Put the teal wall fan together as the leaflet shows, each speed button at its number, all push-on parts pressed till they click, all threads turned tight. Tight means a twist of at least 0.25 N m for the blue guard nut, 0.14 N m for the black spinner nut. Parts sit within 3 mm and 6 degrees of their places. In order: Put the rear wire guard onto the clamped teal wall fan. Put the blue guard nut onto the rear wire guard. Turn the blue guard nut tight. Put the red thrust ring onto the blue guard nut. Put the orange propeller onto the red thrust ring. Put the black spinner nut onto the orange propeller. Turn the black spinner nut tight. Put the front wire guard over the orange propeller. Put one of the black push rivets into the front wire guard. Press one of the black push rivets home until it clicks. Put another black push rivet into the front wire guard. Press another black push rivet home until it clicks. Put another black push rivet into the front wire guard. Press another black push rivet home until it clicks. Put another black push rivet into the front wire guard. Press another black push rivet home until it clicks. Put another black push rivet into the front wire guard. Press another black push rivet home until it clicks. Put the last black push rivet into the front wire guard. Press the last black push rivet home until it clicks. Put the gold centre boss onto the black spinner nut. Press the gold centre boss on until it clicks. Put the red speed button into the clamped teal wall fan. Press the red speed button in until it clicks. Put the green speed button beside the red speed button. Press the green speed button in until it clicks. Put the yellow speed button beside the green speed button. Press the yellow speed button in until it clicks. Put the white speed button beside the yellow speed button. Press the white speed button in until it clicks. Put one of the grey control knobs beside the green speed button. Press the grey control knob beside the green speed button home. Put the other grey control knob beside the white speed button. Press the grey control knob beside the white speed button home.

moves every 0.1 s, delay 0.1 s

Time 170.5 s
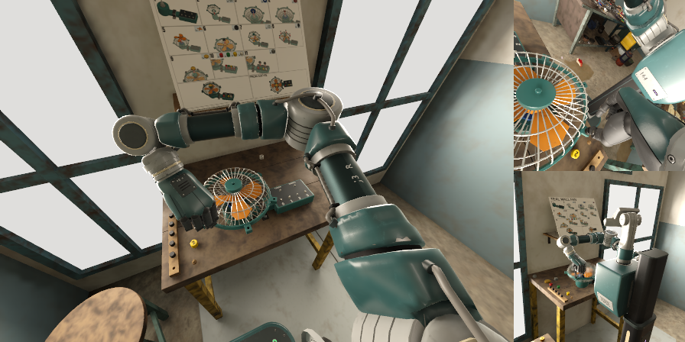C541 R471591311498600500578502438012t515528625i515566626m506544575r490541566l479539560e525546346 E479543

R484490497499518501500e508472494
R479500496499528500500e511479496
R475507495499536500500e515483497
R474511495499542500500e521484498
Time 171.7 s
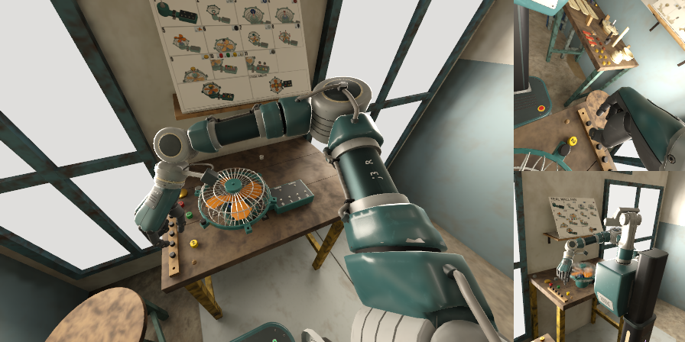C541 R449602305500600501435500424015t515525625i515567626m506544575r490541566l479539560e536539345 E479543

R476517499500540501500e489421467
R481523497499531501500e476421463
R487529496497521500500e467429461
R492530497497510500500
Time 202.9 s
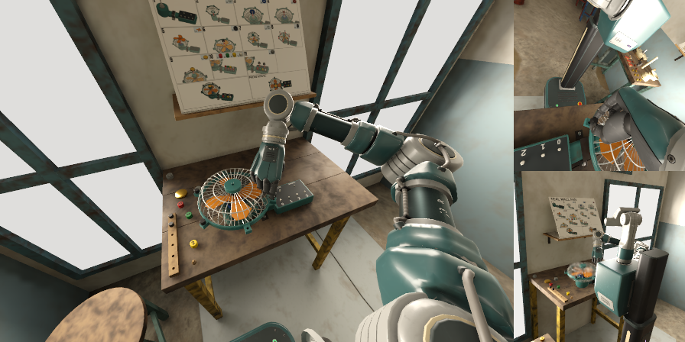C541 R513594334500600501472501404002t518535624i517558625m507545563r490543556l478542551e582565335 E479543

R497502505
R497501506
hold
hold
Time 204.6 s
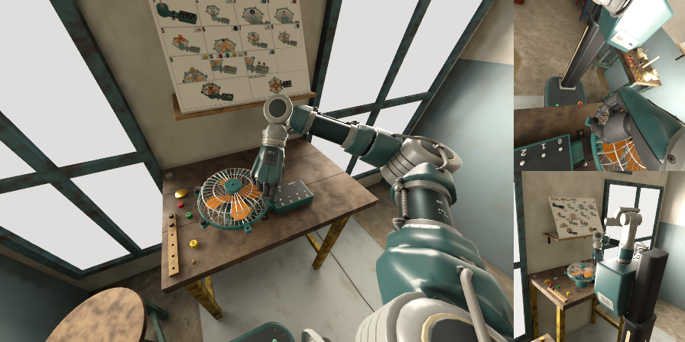C541 R513596334500600501472501404001t516535624i517558625m507545563r490543556l478542551e582566335 E479543

Rt501508498i500492498
Rt500500501i500499500
Rt499499500i500501500
Rt500499500
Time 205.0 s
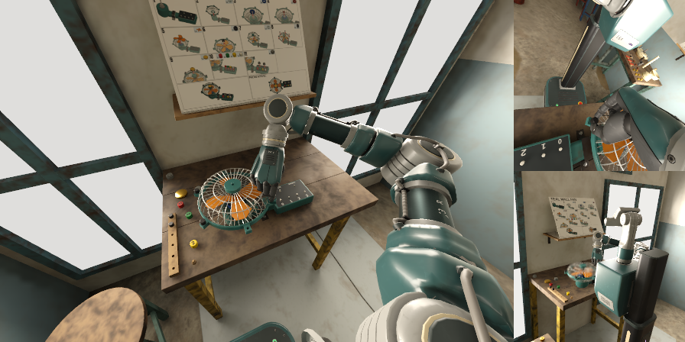C541 R513596334500600501472501404003t516534624i517560626m507545563r490543556l478542551e582566335 E479543

Rt500498499i500502499
Rt500497500i500502500
Ri500502500
Ri500502500m500499504r500499502l500499501
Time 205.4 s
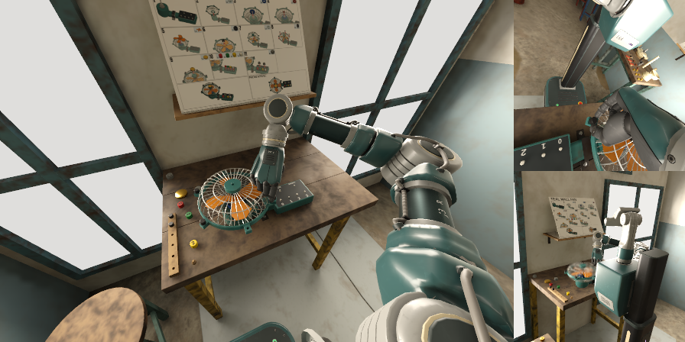C541 R513596334500600501472501404007t516531624i517562625m507545563r490543556l478542551e582566335 E479543

R498497506i499502500m500499506r500498506l501498505
R498495506m500500506r500499504l500499504
R498492506t499499500m500500503r500497504l501498504
R498491505i499500500m500500502r500498504l501498503
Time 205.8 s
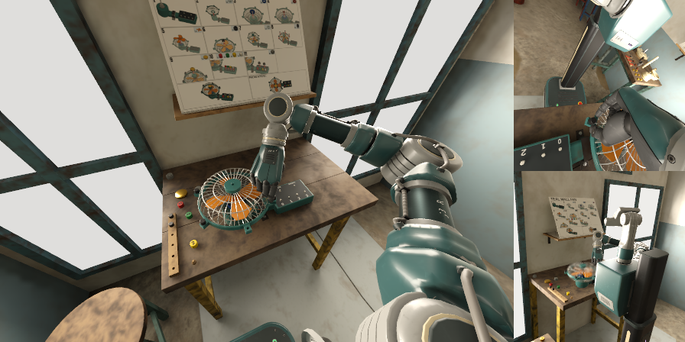C541 R513595334500600501472501404009t516531624i516564626m507544569r490541560l478540555e582565335 E479543

R497492499m500500502l501499503
R497496491e529487480
R497500489499500500500m499500502r500500502l500500501e530488479
R498503495m499500502l500500501
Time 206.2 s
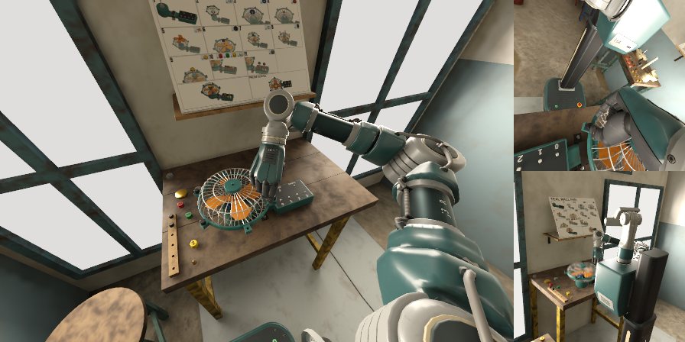C541 R513593331500600501472501404009t515530624i515564626m507544571r490539564l479539558e582565335 E479543

R498505502m500500502r500501501l500500501
R498506506m500500502r500501501
R497508506500501501500m500500502
R497510506
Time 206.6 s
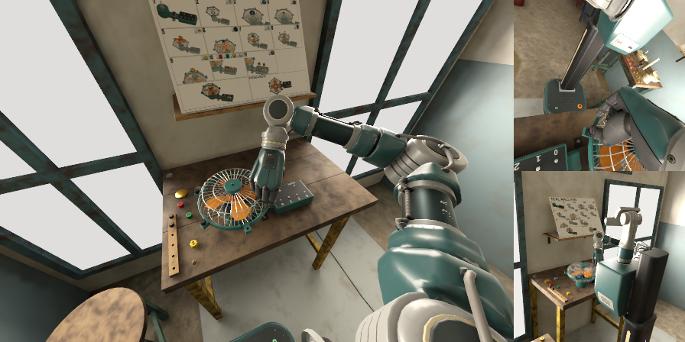C541 R513595329501600501472501404009t516530624i515564626m506543574r490540566l479539559e583565334 E479543

R498512506t499499501
R498512507t499499501
R498508507
R498500506
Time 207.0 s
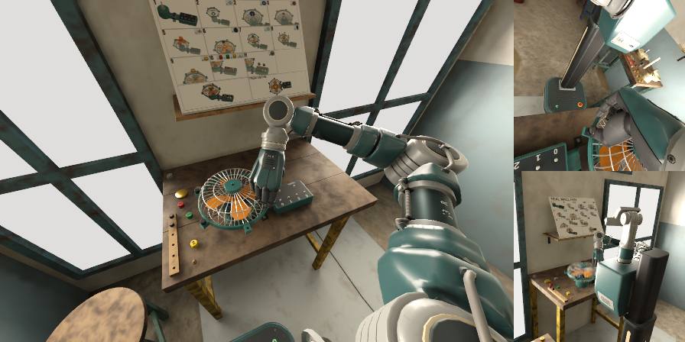C541 R512595330501600503472503404009t516530624i515564626m506543574r490540566l479539559e583565335 E479543

R498496506t498498502
R498496506
hold
Rt500500499
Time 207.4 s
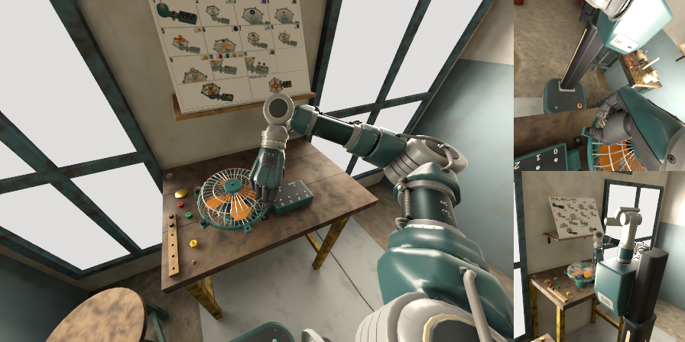C541 R512594329501600501472501404011t514528626i515564626m506543574r490540566l479539559e583565334 E479543

Rt501501499
R497492504t501497499i500503500
R497482502500501500500
R492473499500504500500i500503500
R483469496500507500500t500499500e516476488
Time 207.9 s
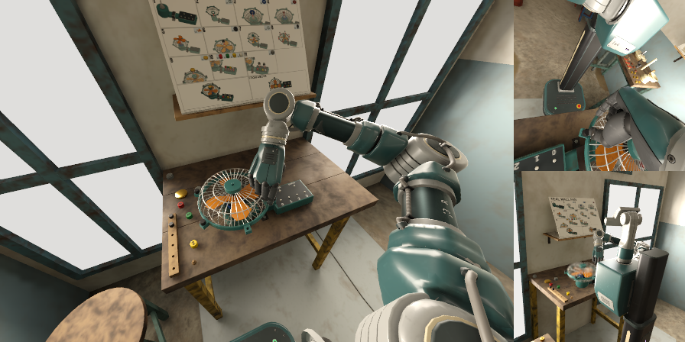C541 R512589328501600501470501405015t515526624i515567626m506544574r490540566l479539559e582563335 E479543

R470471494500510500500
R457476493500512500500
R446484494500512500500
R438491497500510501500
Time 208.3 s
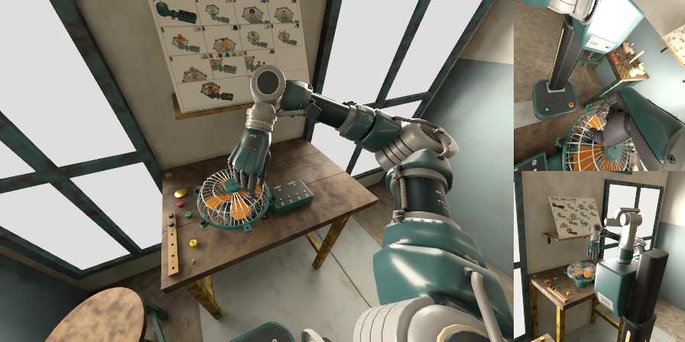C541 R500579325502600501458502409015t515525624i515568626m506544574r490540566l479539559e576558338 E479543

R433497499500509501500e473479510
R430500502500509502500e470478509
R431505505500510502500e469480507
R432512508499511502500e471485505
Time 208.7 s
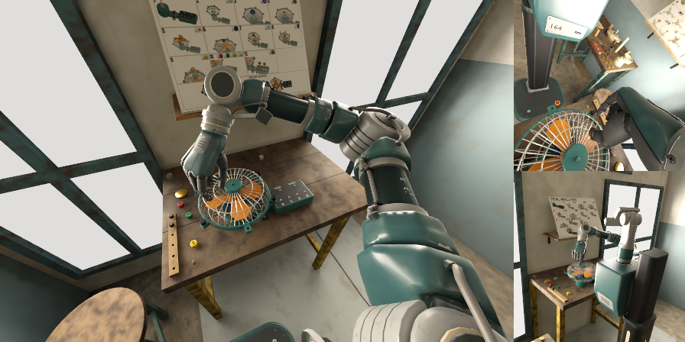C541 R471580323502600502445503416015t515525624i515568626m506544574r490540566l479539559e553555346 E479543

R436522511499511502500
R440531514499512502500
R445539518499513502500
R449545521499513502500
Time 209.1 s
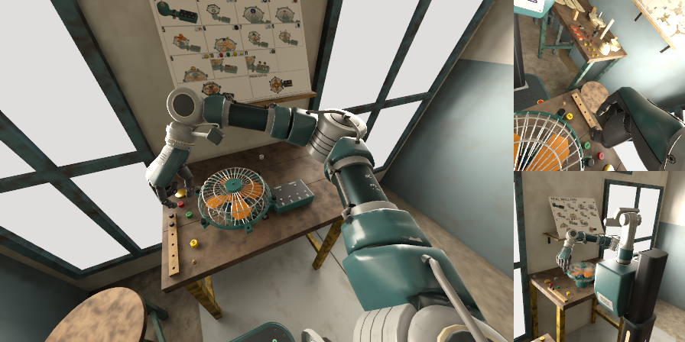C541 R451590324502600501436502424015t515525624i515568626m506544574r490540566l479539559e540557348 E479543

R455549523500512501500e490503500
R462550524500512501500
R471545523500510501500
R481536521500507501500
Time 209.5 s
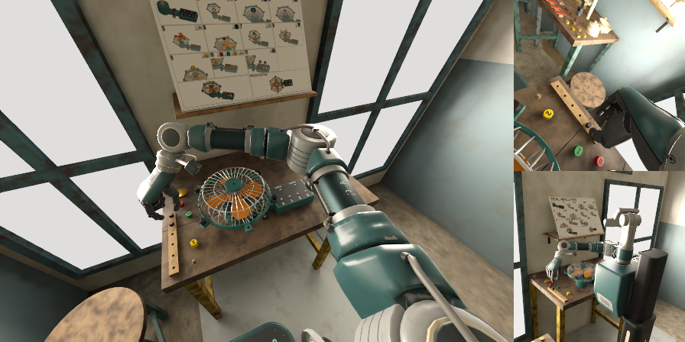C541 R437609327501600499426500432015t515525624i515568626m506544574r490540566l479539559e529565348 E479543

R489523519501505500500
R494512517
hold
hold
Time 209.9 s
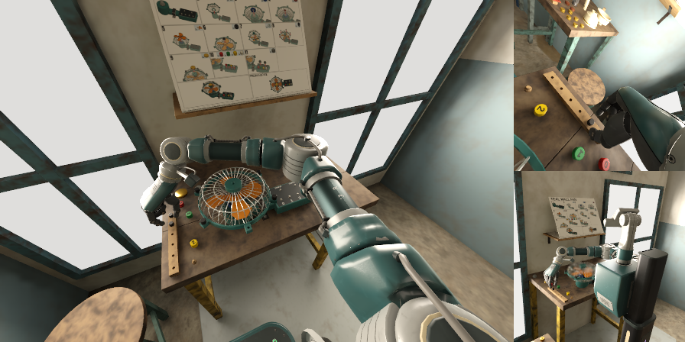C541 R434616327500600500425500434015t515525624i515568626m506544574r490540566l479539559e526571347 E479543

hold
R495504515
R495507514
R495510514
R495511514t500503500i500497500
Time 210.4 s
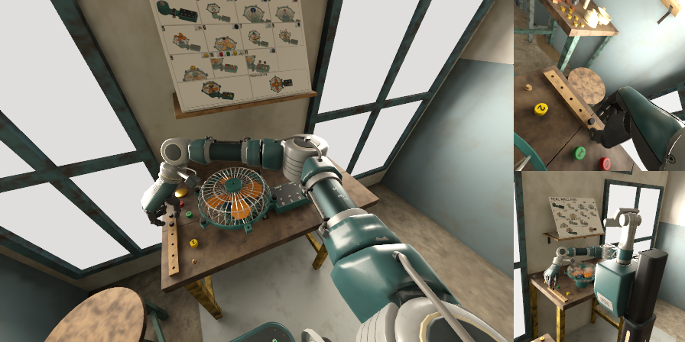C541 R434617328500600500425500434015t515525624i515568626m506544574r490540566l479539559e527572347 E479543

R495510514t500506500i500495500
R495508514i500495500
Rt500505500i500494500
Rt500504500i501494500
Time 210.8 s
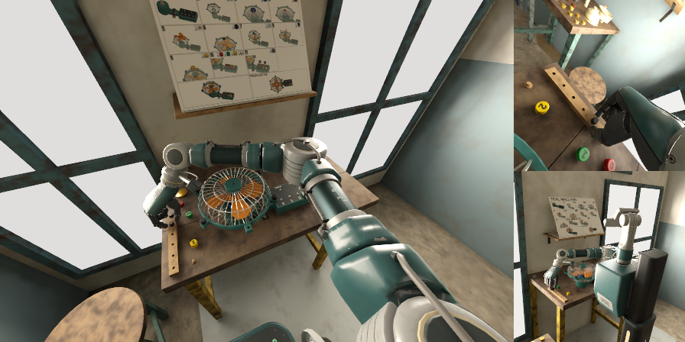C541 R435621327500600500425500434008t515530624i516563626m506544574r490540566l479539559e527573347 E479543

Rt500504500i501494500
Rt500505500i500499500
Rt500504499i500494498
Rt501510496i502488495m500500497r500500497l500501498
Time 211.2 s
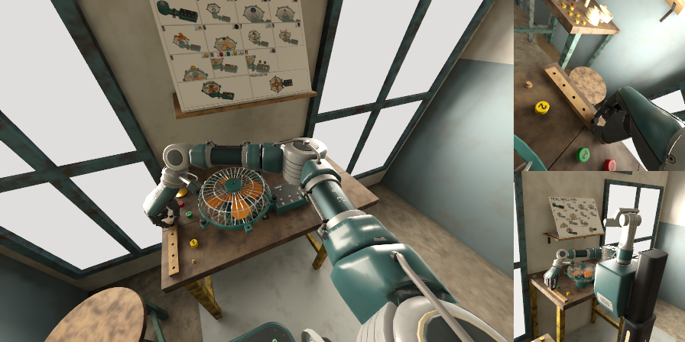C541 R435621327500600500425500434003t515534625i516560626m506544574r490540566l479539559e527574347 E479543

Rt501515494i503482493l501500497
Rt502517494m500500497r500500497l501501497
Rm500500497r500500497l501501498
Rm500500497r500500497l501501498
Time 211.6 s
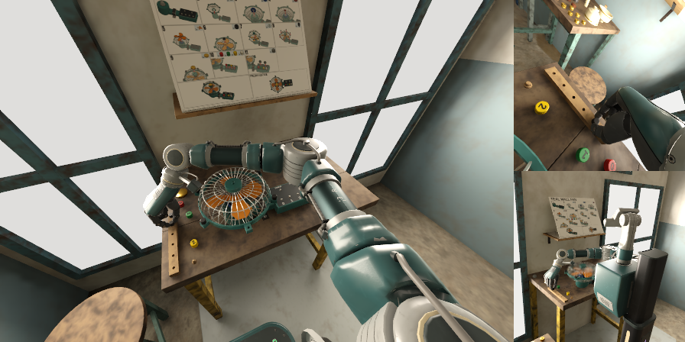C541 R435621327500600500425500434001t515535624i516558625m506544572r490540563l479539556e527574347 E479543

Rm500500497r500500497l500500498
Rm500500497r500500497l500500498
R495502514
R495503513m500500497r500501497l500501498
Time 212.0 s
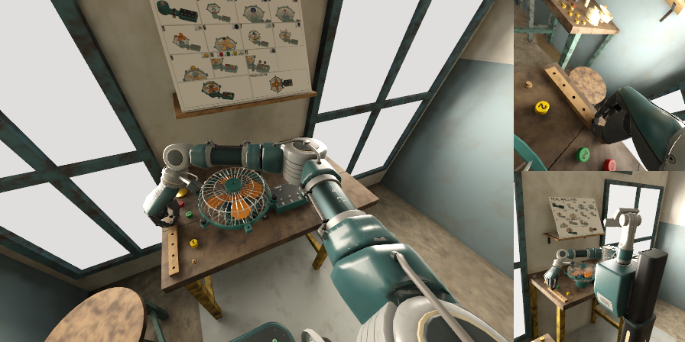C541 R435621327500600500425500434001t515535624i516558625m506544567r490540559l479540553e527574347 E479543

hold
R495502513m500500497
Rr499501499l500501499
hold
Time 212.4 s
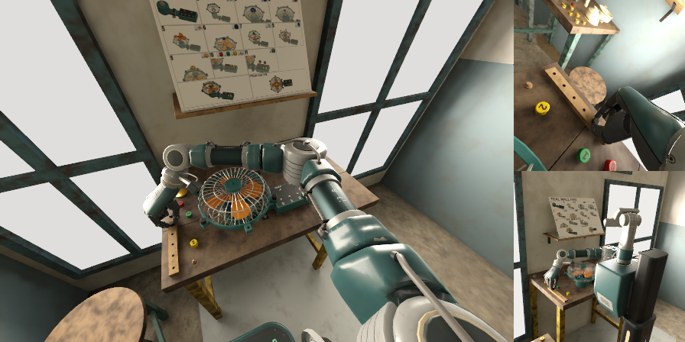C541 R435621327500600500425500434002t515535624i516558625m506544565r490541557l479541552e527574347 E479543

R495498514m500501499r500502499e514474504
R495490514e514470504
R498479511
R504471506
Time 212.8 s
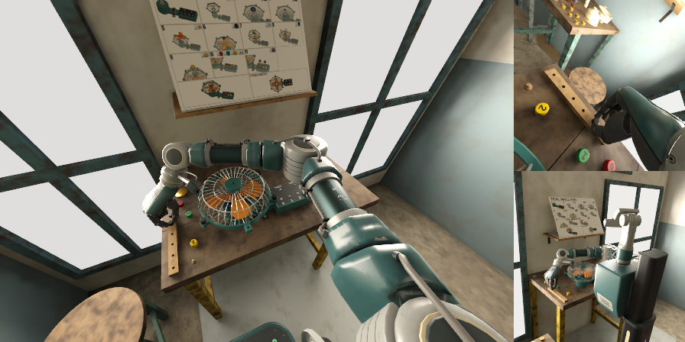C541 R435619327500600500425500434002t515535624i516558625m507545563r490543556l478542551e527571347 E479543

R514464498500503500500
R525459490500504500500
R534457482e553456499
R541459476499503500500e557457495
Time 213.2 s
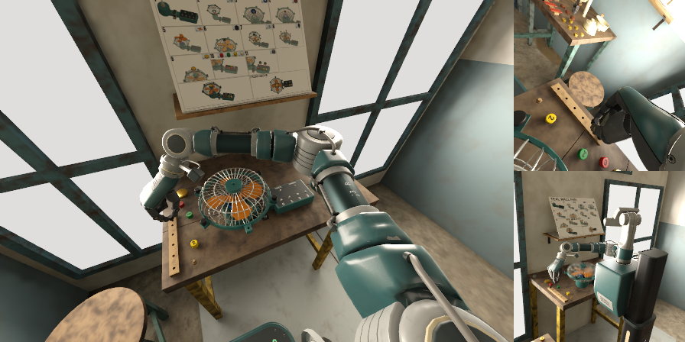C541 R441605323500600500423500436002t515535624i516558625m507545563r490543556l478542551e535565348 E479543

R544462475499503500500e558459490
R546466477499504500500e561465486
R549472481499504499500e563470481
R553478485499504499500e568476475
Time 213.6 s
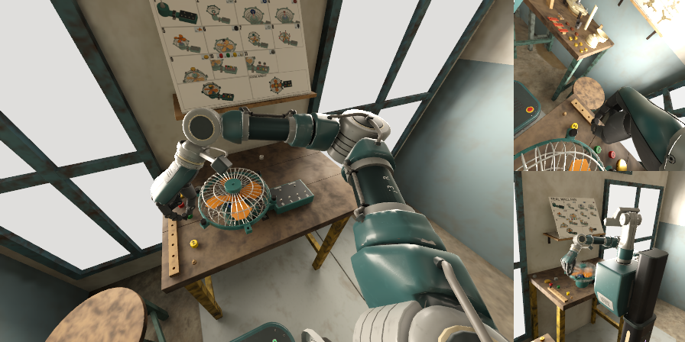C541 R460590313499600500420499440002t515535624i516558625m507545563r490543556l478542551e554556346 E479543

R556487490499504499500e573482467
R558495497499503500500
R551503502499503500500
R539510506
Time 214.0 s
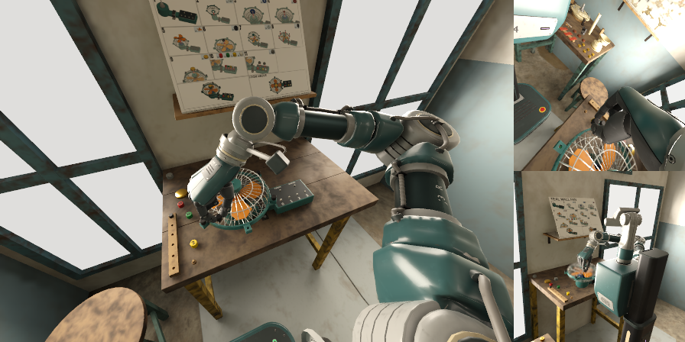C541 R484584309499600500416499445002t515535624i516558625m507545563r490543556l478542551e578554337 E479543

R523515506
R509517505499500500500
R501513503
hold
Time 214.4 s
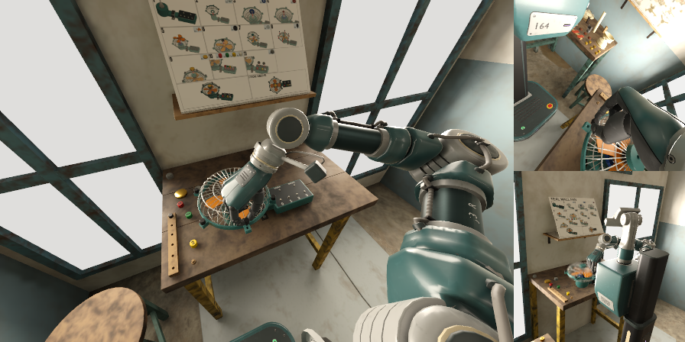C541 R496590310499600500415499447002t515535624i516558625m507545563r490543556l478542551e590559329 E479543

R498499503500500500500
hold
hold
R497499503
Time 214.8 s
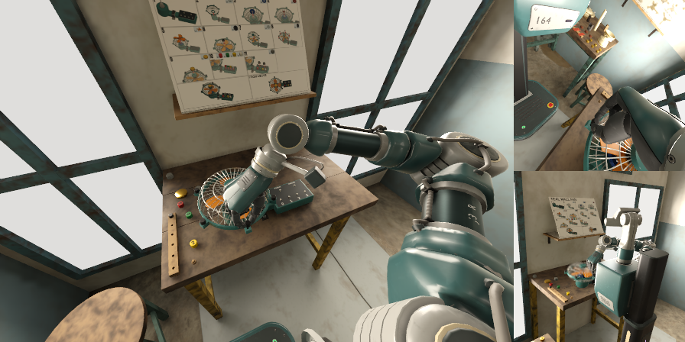C541 R496592310500600500415500447002t515535624i516558625m507545563r490543556l478542551e590560329 E479543

R497500504
R497501504
R497501504
hold
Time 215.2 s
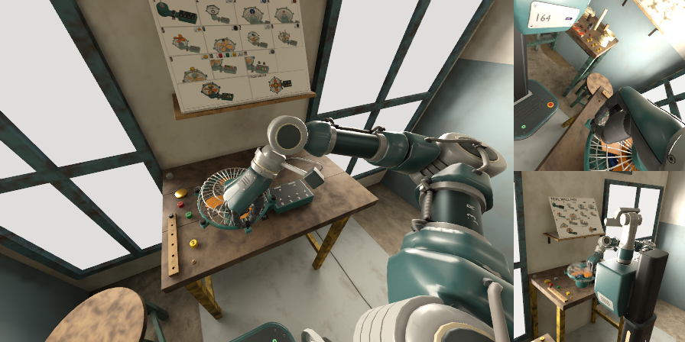C541 R496594311500600500415500447002t515535624i516558625m507545563r490543556l478542551e590560329 E479543

R497498503
hold
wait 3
R497496504t504516494
R496495505
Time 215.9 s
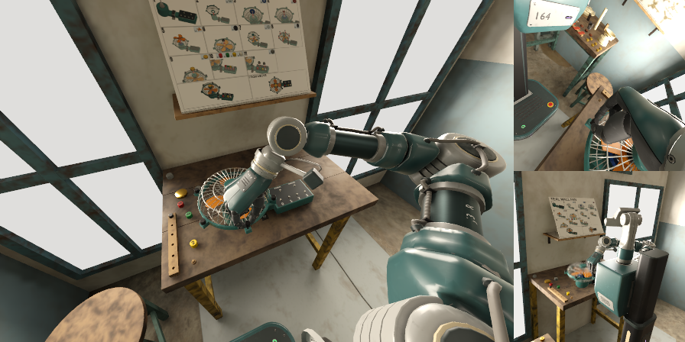C541 R496594311500600500415500447002t515535624i516558625m507545563r490543556l478542551e590560329 E479543

R496495504
R497496503
hold
hold
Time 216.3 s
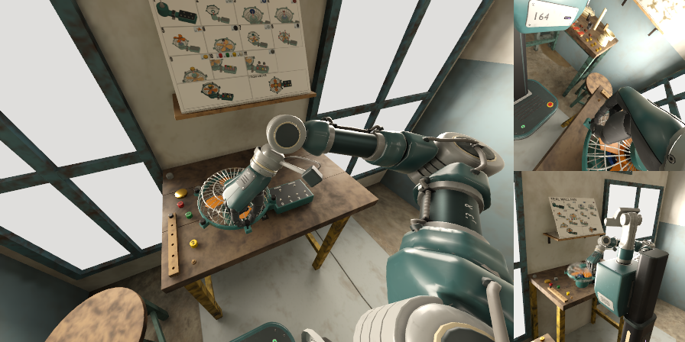C541 R496593312500600500415500447002t517535624i516558625m507545563r490543556l478542551e590560329 E479543

R498497501t501516494
R498498500
hold
hold
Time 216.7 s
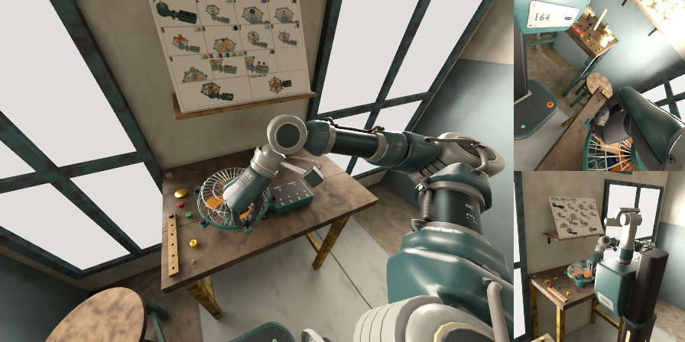C541 R496593311500600500415500447002t516535624i516558625m507545563r490543556l478542551e590560329 E479543

R497497502
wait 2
R498499502
R498500502
R497501502
R497501502
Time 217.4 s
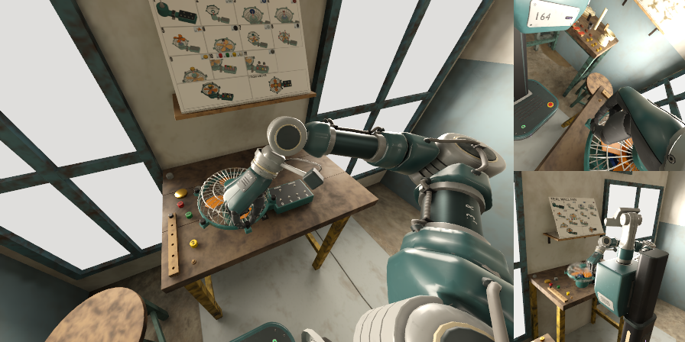C541 R496594311500600500415500447002t516535624i516558625m507545563r490543556l478542551e590560329 E479543

R497500502
hold
Rt500516495
hold
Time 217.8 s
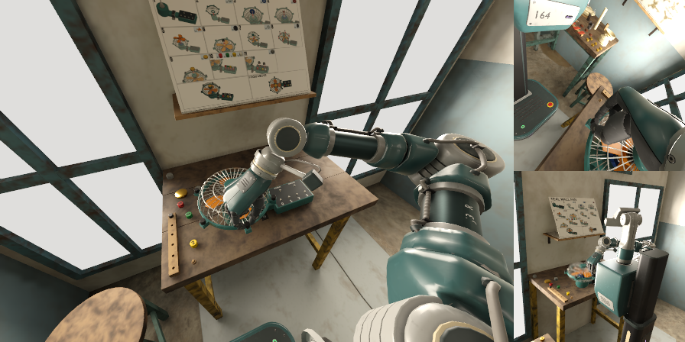C541 R496595311499600500415499447002t516535624i516558625m507545563r490543556l478542551e590561329 E479543

hold
R497497503
R498494503
R498492502
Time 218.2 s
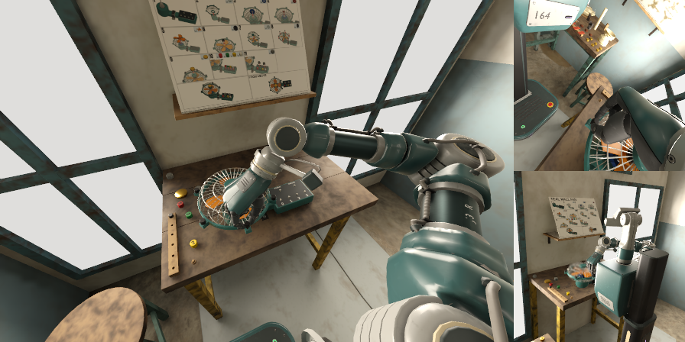C541 R496594311500600500415500447002t515535624i516558625m507545563r490543556l478542551e590560329 E479543

R498491502
R497493502
hold
hold
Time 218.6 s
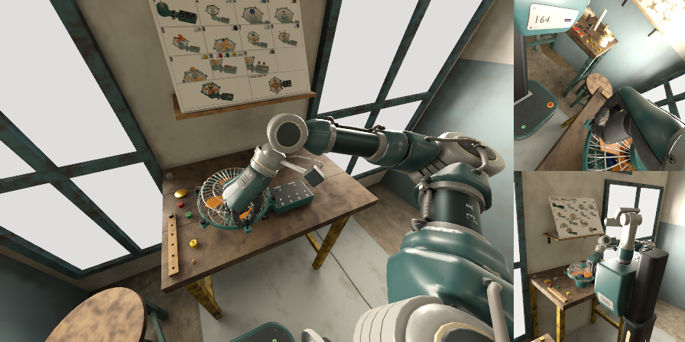C541 R496592311500600500415500447002t514535624i516558625m507545563r490543556l478542551e590560329 E479543

hold
R497499502
R498500502t503516494
R498500502
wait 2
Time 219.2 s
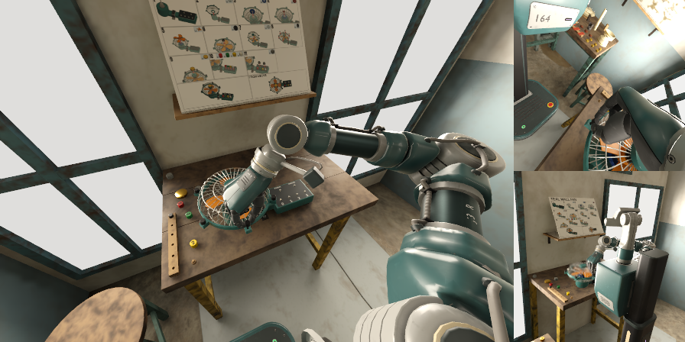C541 R496593311500600500415500447002t515535624i516558625m507545563r490543556l478542551e590560329 E479543

hold
R497499503
R497500503
R497501503
R497501502
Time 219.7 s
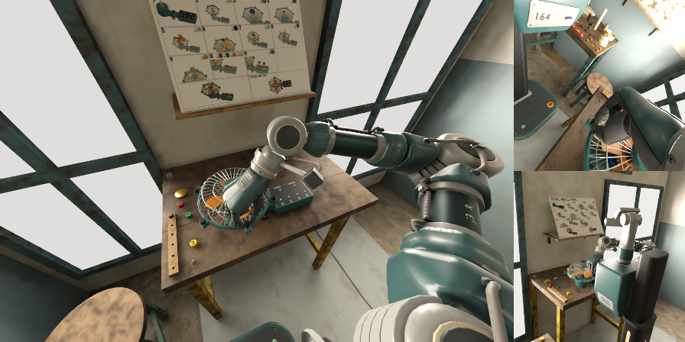C541 R496594311500600500415500447002t515535624i516558625m507545563r490543556l478542551e590561329 E479543

Re521488481
hold
hold
hold
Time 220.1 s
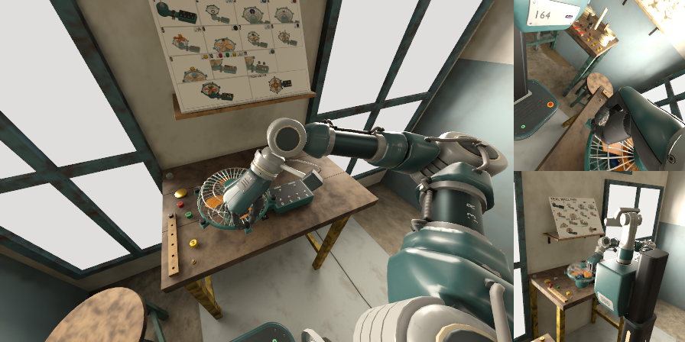C541 R496595311500600500415500447002t515535624i516558625m507545563r490543556l478542551e590560329 E479543

R498499503
R498501503
hold
R497499502
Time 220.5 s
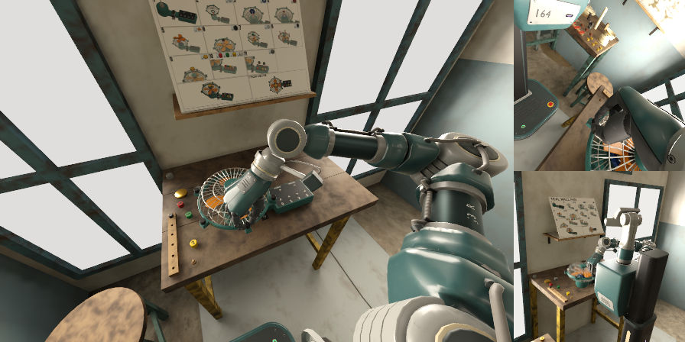C541 R496596311500600500415500447002t515535624i516558625m507545563r490543556l478542551e590560329 E479543

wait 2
Rt502512496i502488496
Rt501504499i501496499
Rt500499500i500501500
Rt500499500i500501500
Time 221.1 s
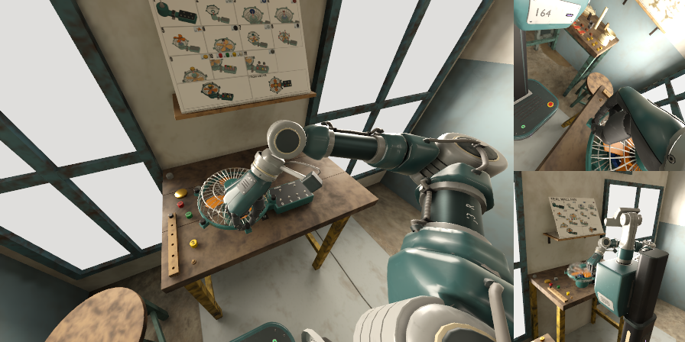C541 R496596311500600500415500447003t515534624i516558626m507545563r490543556l478542551e590560329 E479543

Rt500498500i500501500
Rt500498500i499502500
Rt500497500i499503500
Rm500500501r500500501l500500501
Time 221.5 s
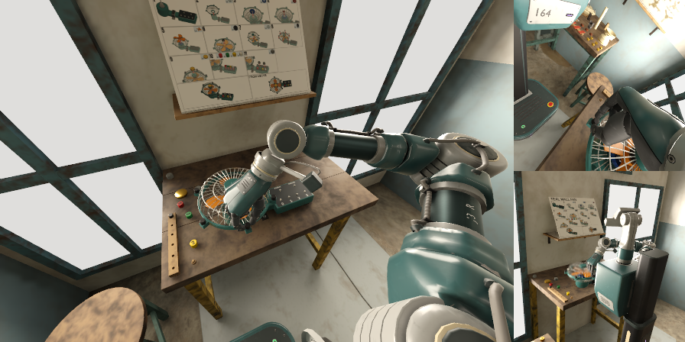C541 R496596311500600500415500447006t515532624i516560626m507545563r490543556l478542551e590560329 E479543

Ri500502500m500498504r500498504l500498504
Rm500497505r500499503l500499503
Rm500500505r500498506l501498505
R498494502m500500504r500500504l500500503
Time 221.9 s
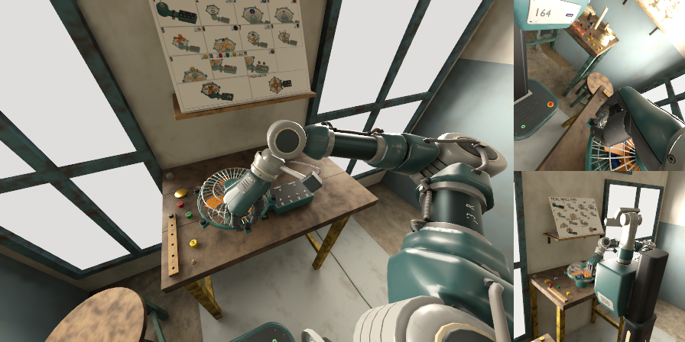C541 R496596311500600500415500447008t515530624i515564626m507543567r490542559l478540554e590560329 E479543

R497491502r499500504l500500503
R497489502m500500502r500500502l500500502
R495489501m500500502r500500502
R490492498i500501500m500500502
